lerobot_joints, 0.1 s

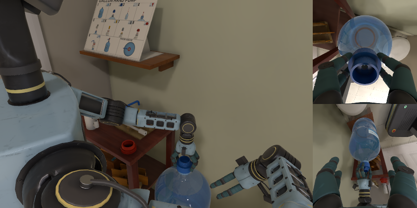R joints 71 40 -86 73 110 -62 -159, 545 -130 894, -2 54 -84, -100 -3 0, 112, tips 19 -66 131, 19 66 131, -19 66 131, -19 -66 131. L joints 49 12 -58 58 46 -85 164, 542 101 788, 0 0 -100, 60 -80 0, 52, tips 19 34 131, 19 -35 131, -19 -37 131, -19 36 131. Torso joints 737. Base. Camera 79 -408 1453, 47 75 -46, 85 -53 -1
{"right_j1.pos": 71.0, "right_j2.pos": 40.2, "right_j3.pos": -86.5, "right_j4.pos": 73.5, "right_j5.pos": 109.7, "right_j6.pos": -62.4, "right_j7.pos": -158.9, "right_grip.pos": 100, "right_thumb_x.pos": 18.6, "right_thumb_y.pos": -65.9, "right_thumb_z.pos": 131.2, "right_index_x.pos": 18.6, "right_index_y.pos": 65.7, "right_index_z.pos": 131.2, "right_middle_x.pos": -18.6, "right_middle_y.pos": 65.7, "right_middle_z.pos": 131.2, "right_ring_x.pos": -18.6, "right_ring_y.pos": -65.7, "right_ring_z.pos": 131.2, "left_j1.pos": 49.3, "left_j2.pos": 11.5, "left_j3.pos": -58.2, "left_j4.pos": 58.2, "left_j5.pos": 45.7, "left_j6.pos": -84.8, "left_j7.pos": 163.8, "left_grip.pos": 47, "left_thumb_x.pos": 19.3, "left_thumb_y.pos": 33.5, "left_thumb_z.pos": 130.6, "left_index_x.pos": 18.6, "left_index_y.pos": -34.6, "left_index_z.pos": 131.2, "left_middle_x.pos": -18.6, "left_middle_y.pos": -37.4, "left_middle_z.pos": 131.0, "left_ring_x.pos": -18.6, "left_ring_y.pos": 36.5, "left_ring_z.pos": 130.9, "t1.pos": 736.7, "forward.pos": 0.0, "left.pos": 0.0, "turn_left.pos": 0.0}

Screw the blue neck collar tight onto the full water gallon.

{"right_j1.pos": 71.0, "right_j2.pos": 40.3, "right_j3.pos": -86.5, "right_j4.pos": 73.5, "right_j5.pos": 109.7, "right_j6.pos": -62.3, "right_j7.pos": -158.9, "right_grip.pos": 100, "right_thumb_x.pos": 18.6, "right_thumb_y.pos": -65.8, "right_thumb_z.pos": 131.2, "right_index_x.pos": 18.6, "right_index_y.pos": 65.7, "right_index_z.pos": 131.2, "right_middle_x.pos": -18.6, "right_middle_y.pos": 65.7, "right_middle_z.pos": 131.2, "right_ring_x.pos": -18.6, "right_ring_y.pos": -65.7, "right_ring_z.pos": 131.2, "left_j1.pos": 51.2, "left_j2.pos": 13.1, "left_j3.pos": -62.4, "left_j4.pos": 58.6, "left_j5.pos": 49.8, "left_j6.pos": -83.0, "left_j7.pos": 132.6, "left_grip.pos": 33, "left_thumb_x.pos": 19.0, "left_thumb_y.pos": 12.4, "left_thumb_z.pos": 125.9, "left_index_x.pos": 18.6, "left_index_y.pos": -1.5, "left_index_z.pos": 121.3, "left_middle_x.pos": -18.6, "left_middle_y.pos": -3.1, "left_middle_z.pos": 121.8, "left_ring_x.pos": -18.6, "left_ring_y.pos": 2.7, "left_ring_z.pos": 121.1, "t1.pos": 737.3, "forward.pos": 0.0, "left.pos": 0.0, "turn_left.pos": 0.0}
